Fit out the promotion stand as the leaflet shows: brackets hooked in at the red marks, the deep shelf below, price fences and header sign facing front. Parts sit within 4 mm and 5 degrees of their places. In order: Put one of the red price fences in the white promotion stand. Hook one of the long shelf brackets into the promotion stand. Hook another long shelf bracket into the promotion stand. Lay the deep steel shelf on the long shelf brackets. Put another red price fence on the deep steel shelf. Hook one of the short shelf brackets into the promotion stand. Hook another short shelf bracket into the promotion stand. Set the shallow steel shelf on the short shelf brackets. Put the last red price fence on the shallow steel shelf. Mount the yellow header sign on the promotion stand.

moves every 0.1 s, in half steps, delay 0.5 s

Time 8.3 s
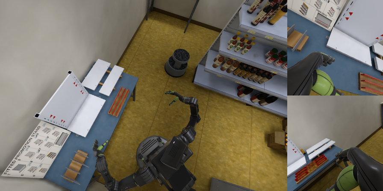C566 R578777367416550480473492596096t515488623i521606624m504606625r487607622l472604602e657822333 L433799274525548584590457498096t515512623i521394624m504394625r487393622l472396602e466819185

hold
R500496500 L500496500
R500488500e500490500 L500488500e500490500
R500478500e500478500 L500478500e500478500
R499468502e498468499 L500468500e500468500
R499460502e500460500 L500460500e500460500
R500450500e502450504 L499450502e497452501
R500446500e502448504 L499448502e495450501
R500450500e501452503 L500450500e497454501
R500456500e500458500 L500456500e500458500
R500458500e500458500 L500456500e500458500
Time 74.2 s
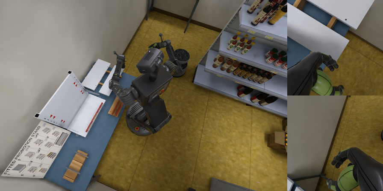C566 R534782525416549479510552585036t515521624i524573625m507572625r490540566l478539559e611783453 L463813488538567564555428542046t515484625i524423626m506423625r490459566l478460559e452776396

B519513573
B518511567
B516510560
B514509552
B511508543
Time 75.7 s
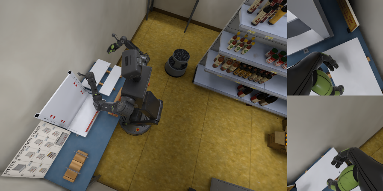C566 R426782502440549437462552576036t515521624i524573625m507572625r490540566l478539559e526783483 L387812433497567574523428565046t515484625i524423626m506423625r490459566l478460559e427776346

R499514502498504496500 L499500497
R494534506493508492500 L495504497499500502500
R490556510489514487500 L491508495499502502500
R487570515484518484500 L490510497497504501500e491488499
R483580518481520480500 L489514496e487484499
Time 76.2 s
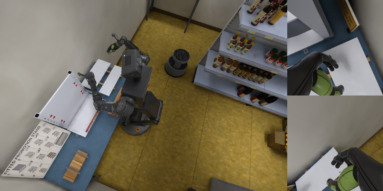C566 R426782502440549437462552576036t515521624i524573625m507572625r490540566l478539559e526783483 L387812433497567575523428565046t515484625i524423626m506423625r490459566l478460559e427776346

R480582519480520479500 L489516496498504499500e487484502
R477580519480520479500 L487518495497506498500e490486506
R476576518480520479500 L487518495497506498500e491486508
R475572520481520477500 L490518497497506498500e492486509
R475568520480520479500 L492514498497504498500e491482511
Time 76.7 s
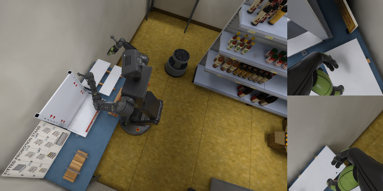C566 R423798506439550439479565573036t515521624i524573625m507572625r490540566l478539559e522785482 L384815433498568573525429566046t515484625i524423626m506423625r490459566l478460559e425774346

R476560518480520482500 L494512499497504498500e491484511
R475552516484518484500 L495510497e492486509
R481536512489512487500 L497508498498502499500e495488509
R489522507493508492500 L497504498498502499500e495488509
R495510501496504495500 L499500497
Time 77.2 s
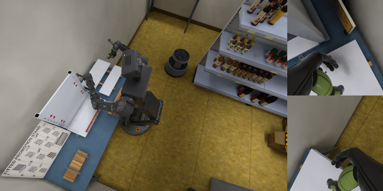C566 R415819512437549440506580560036t515521624i524573625m507572625r490540566l478539559e508785482 L381821432503570571527431567046t515484625i524423626m506423625r490459566l478460559e423771347

R498500499
hold
hold
R486508496i500501500m500501500
R472520496
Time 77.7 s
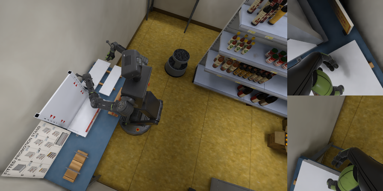C566 R410829516436549441520585549036t515521624i524573625m507572625r490540566l478539559e497783483 L380823432505572570527432568046t515484625i524423626m506423625r490459566l478460559e421768348

R474526489
R485526482
R492516474
R494504474
R493498473501500503500
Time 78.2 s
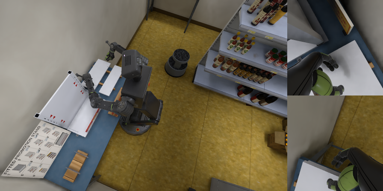C566 R408832515436549441520585549037t515521624i524573625m507573625r490540566l478539559e494782482 L380823432505572570527432568046t515484625i524423626m506423625r490459566l478460559e421768348

R493498475
R496496486500500500500
R499496495
hold
R500496496t500504500i500495500m500495500
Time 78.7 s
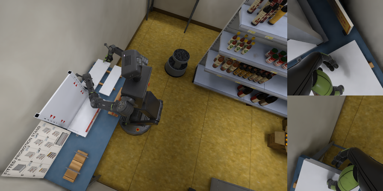C566 R404836511436549441520585549037t515521624i524573625m507573625r490540566l478539559e492784480 L380823432505572570527432568046t515484625i524423626m506423625r490459566l478460559e421768348

hold
Rt500504500i500495500m500495500
Rt500503501i500499500m500495500
Rt500503501m500495500
Rt500504500m500495500
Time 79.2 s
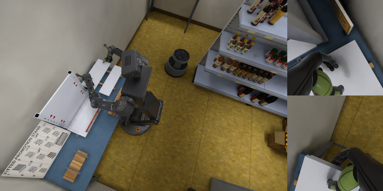C566 R404836509436549441519585549037t515521624i524573625m507573625r490540566l478540559e492785478 L380823432505572570527432568046t515484625i524423626m506423625r490459566l478460559e421768348

Rt500506500m500499500
Rt500509498i499495499m500495498
Rt502525491i498486496m499487494r500500498l501500498
Rt504538482i497478493m499480490r500500497
Rt505541479i497477492m498478489l501500497
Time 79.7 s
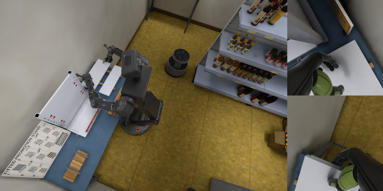C566 R404836508436549441519585549026t515527625i524570626m507565626r490540566l478540559e492785478 L380823432505572570527432568046t515484625i524423626m506423625r490459566l478460559e421768348

Rm498477489r500500497
Rt504537482i498479493m500479490r500500497l500500498
Rt503529488i499482495m505482492r500500497l500500498
Rt502528489i499483495m503483492r500500497l500500498
Rt501532486i498481494m500481490l500501498
Rt501536483i498480493m499479489r500501497l500501498
R502496504t502539480i498478492m499477488l500501498
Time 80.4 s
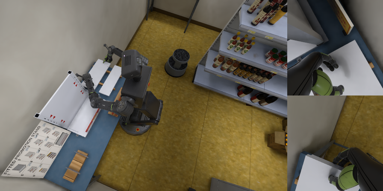C566 R403835508436548440519585549019t515532624i522568625m501563626r490540562l479540556e492785478 L380823432505572570527432568046t515484625i524423626m506423625r490459566l478460559e421768348

R508496514l500501498
R512496523r499501499
R514496529t502539480m506478488l500501499
R514496529
R513496526t501538480i496477492m503477487r500502499
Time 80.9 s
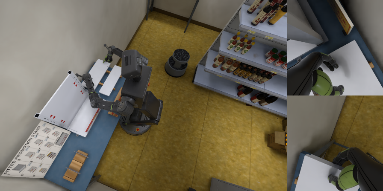C566 R403835508436548440519586548019t516531624i524567625m503563626r490541557l478541552e492785478 L380823432505572570527432568046t515484625i524423626m506423625r490459566l478460559e421768348

R512496523t500539480i496478492m495478488
R513496526
R513496526m499477486
R510494527
R509494517
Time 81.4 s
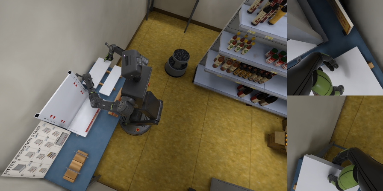C566 R406835515435547440518586548019t517531624i524567625m510563626r490542556l478542551e491782481 L380823432505572570527432568046t515484625i524423626m506423625r490459566l478460559e421768348

hold
hold
hold
Rt500521493i499489497m500487494
Rt500499500i500499500m500499500
